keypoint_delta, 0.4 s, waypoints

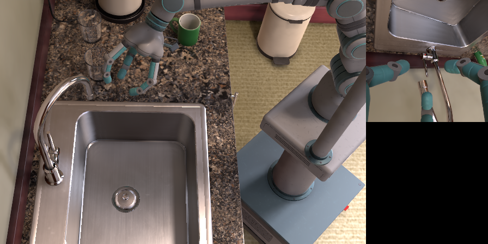R -85 1135 783, -46 75 -47, 5 -51 -86, 67, tips 0 -44 179, 37 22 179, -38 22 179. Camera 2274, 6 86 50, 100 -7 0

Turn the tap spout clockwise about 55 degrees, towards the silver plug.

R484431526484490485485470488t500500500i500501500m500500500
